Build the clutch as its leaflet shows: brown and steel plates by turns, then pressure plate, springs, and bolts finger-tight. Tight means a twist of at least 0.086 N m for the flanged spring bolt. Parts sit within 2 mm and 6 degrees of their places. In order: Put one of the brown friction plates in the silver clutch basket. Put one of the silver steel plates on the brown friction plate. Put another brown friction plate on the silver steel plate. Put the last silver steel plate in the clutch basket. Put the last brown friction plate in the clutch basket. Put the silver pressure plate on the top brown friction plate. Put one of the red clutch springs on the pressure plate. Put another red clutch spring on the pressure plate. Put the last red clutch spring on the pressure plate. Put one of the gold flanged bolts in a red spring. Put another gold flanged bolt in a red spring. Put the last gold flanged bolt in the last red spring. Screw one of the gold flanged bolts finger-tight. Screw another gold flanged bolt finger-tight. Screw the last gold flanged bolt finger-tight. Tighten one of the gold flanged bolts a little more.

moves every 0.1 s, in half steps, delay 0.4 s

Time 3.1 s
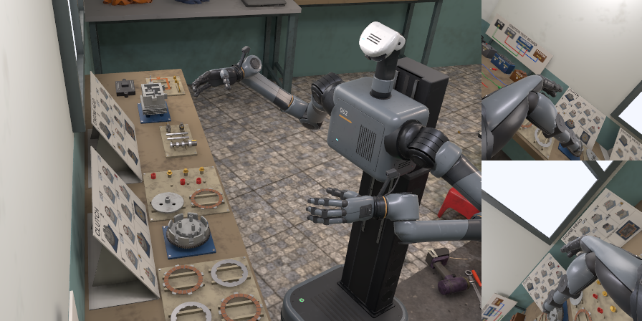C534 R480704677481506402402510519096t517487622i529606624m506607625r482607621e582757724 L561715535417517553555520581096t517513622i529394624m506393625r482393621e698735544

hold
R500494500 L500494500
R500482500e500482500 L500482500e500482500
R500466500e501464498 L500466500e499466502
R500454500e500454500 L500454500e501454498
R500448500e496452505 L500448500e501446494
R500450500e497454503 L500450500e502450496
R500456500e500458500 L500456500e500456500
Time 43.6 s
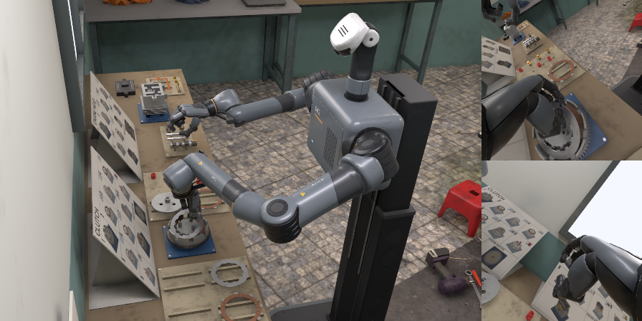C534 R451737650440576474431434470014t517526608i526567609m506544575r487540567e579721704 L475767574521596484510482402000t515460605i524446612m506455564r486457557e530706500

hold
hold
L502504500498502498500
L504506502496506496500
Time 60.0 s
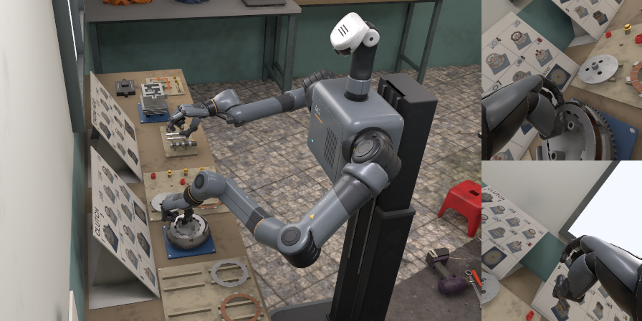C534 R451736650440576474431434470014t517526608i526567609m506544575r487540567e579721703 L458773574495600503596505472002t517466608i525439609m506456574r487460567e543723497

L502496502500504500500m500500497r500500497
L502496502500506500500m500500497
L504498504500508500500t501497499i500504499m500500497r500499498
L505498507500508500500
L505496507500508500500t501496499m500499498
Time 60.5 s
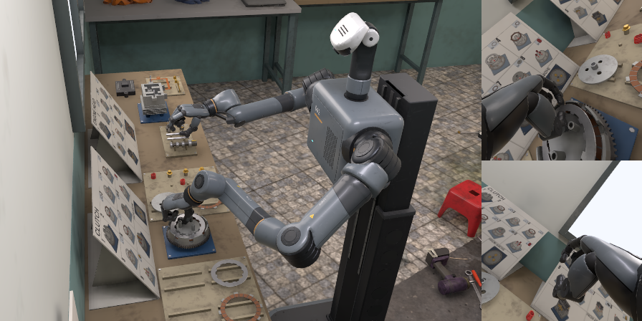C534 R451737650440576474431435470014t517526608i526567609m506544575r487540567e579721703 L458773574496600503596505471003t517467607i525440608m506456570r487460562e543723497

L503498506500508500500i500503498m500499498r500499498
L502498504500506500500t501496498
L502498504
R502500502 Lm500500499r500499499
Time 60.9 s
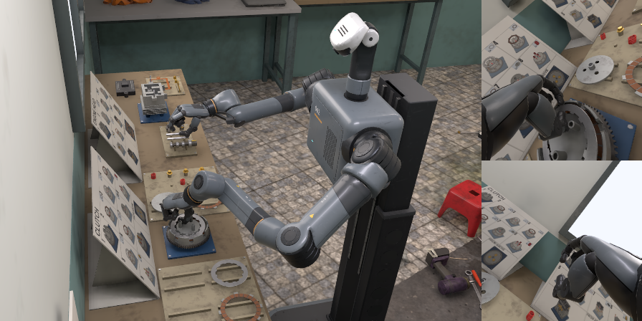C534 R451737650440576474430435470014t517526608i526567609m506544575r487540567e579721703 L459772575496600503594505466002t517467607i525441609m506456566r487459559e542722496

hold
hold
L500498504
hold
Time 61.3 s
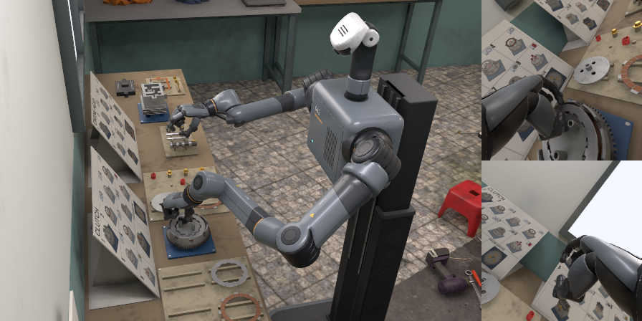C534 R451737650440576474431435470014t517526608i526567609m506544575r487540567e579721703 L459772575496600503592505462002t516466607i525441608m506455564r487458557e542722496

L498496504
hold
L498496504500502500500
L499498506
L499498506500502500500
L501498506500504500500
hold
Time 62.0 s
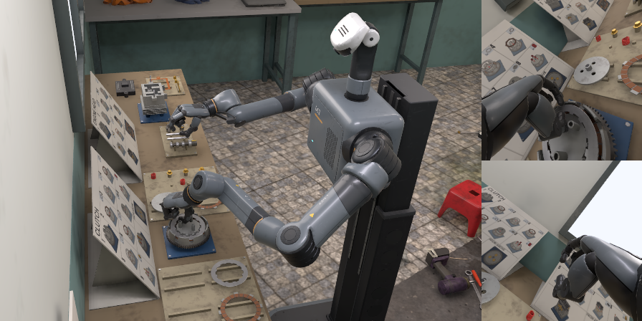C534 R451736650440576474431434470014t517526608i526567609m506544575r487540567e579721703 L459772575496600503592505462002t516467607i525442608m506455564r486457557e542722496

L501498506500502502500
Lt503495498
L499498506i500501500
L498498502500500500500
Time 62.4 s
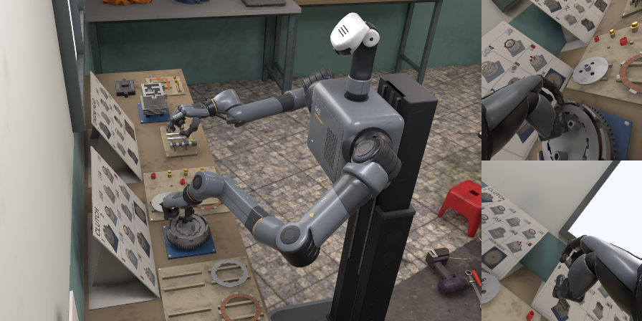C534 R451736650440576474431435470014t517526608i526567609m506544575r487540567e579721703 L459772576496600503591505460002t516467607i525442608m506455564r486457557e542721496

R498500500 L498498500e496492498
hold
hold
R500500500
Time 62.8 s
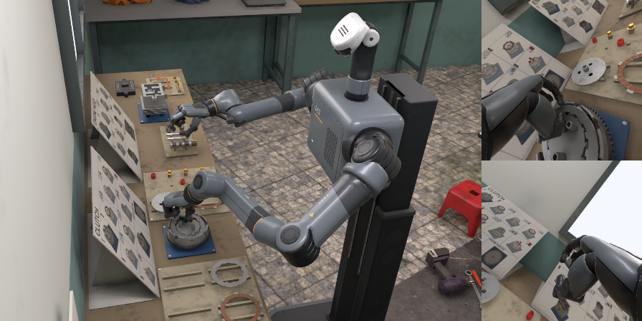C534 R451737651440576474431434470014t517526608i526567609m506544575r487540567e579721704 L460772576496600503591505459002t516467607i525442608m506455564r486457557e542721496

Lt502496498
Lt501499500
L500500502t500501500i500499500
Lt500502500i500498500
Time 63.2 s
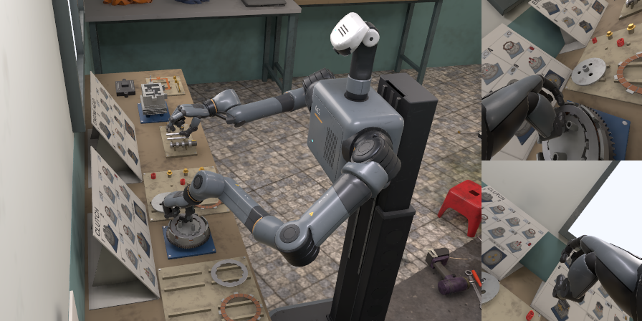C534 R451737651440576474430435470014t517526608i526567609m506544575r487540567e579721703 L460772576496600503591505459002t516467608i525442608m506455564r486457557e541720495

Lt500502500i500497500
Lt500503500i500497500
Lt500506500i500494500m500500502r500501501
Lt501507501m500501505r500501505
Lt501505500i500496501m500500506r500501505
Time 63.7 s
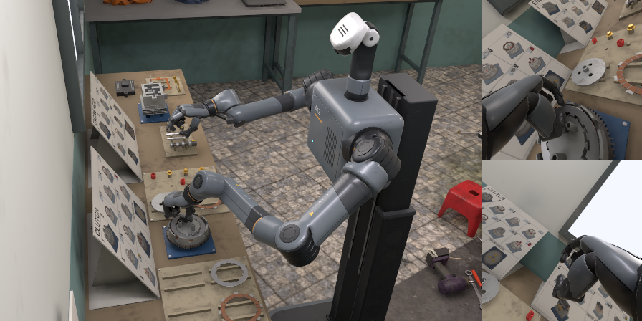C534 R451737650440576474430435470014t517526608i526567609m506544575r487540567e579721703 L460772577496600503591505459004t516469608i525441608m506455564r486457557e541720495

Lm500500506r500501505
Lt501501499m500500506r500501505
Li500499500r500501504
Lt501500500
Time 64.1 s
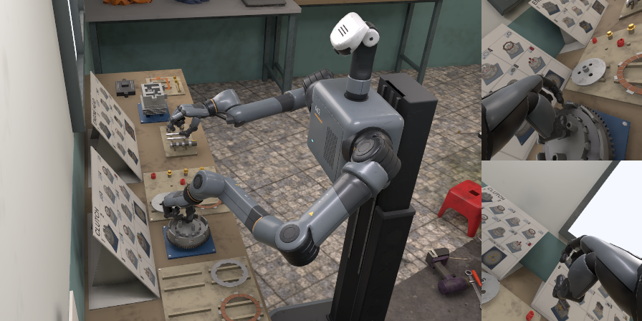C534 R451737650440576474431434470014t517526608i526567609m506544575r487540567e579721703 L459772577496600503591505459013t516475608i526435608m506456567r487458560e541720495

Lm500500501r500500501
Lt501499500r500500501
hold
Lt501499500
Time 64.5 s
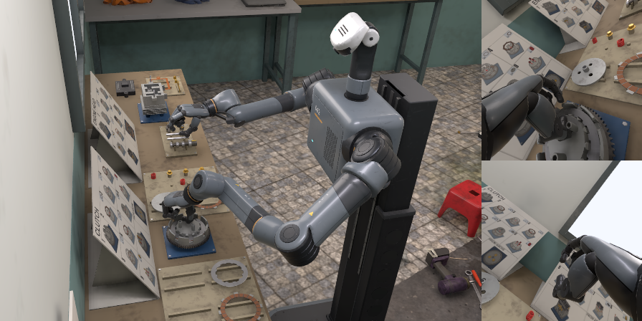C534 R451737650440576474431435470014t517526608i526567609m506544575r487540567e579721703 L459772576496600503591505459015t517476607i526434609m506456574r487459565e541720495

Lt501499500
Lt501498500
R502500498 L500498500
R507506493504496498500 L500492502
R512514483507492495500 L498484500t500499500
R519526466511484487500 L498470496
R527538448518476482500 L503460490500498500500
R535548431522468476500 L509454473502496504500
R542554420525464472500 L515454451501494510500
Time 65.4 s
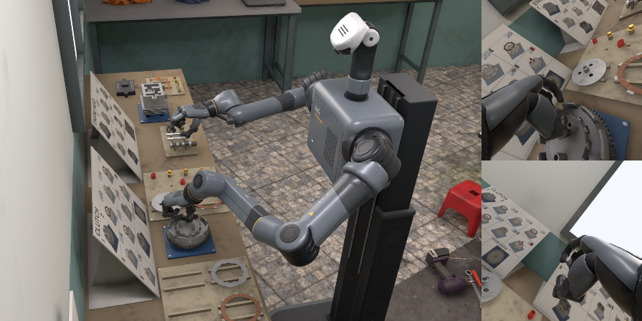C534 R452737649441577474431436468014t517526608i526567609m506544575r487540567e579720704 L459771576496600503591505459013t518474608i526433609m506456575r487460567e541720495

R546558416527464470500 L525460426503490514500t499500500
R546558420527464472500 L533468409504486516500
R541556428525466472500e403460485 L535472401504486518500e585490430
R539554431525468472500e424526477 L538474399502486520500e595484435
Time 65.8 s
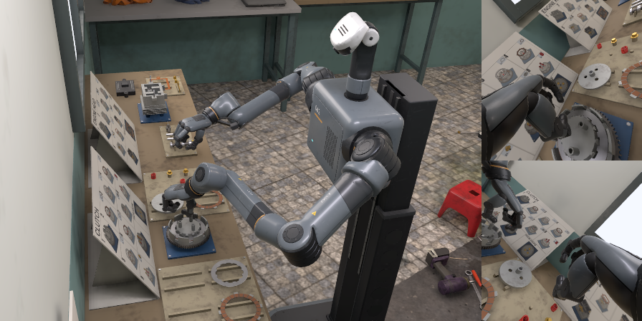C534 R459747637459588476431453446014t517526608i526567609m506544575r487540567e570706711 L460762572493600504592508461013t518474608i526433609m506456575r487460567e542717492

R541552430522468476500e437562470 L538474395502484522500e604484442
R539550431518470480500e441566464 L540474393504484522500e611478450
R531542445513478485500 L541474389504484522500e616472459
R522532458509486491500 L541472385504482522500e619466469
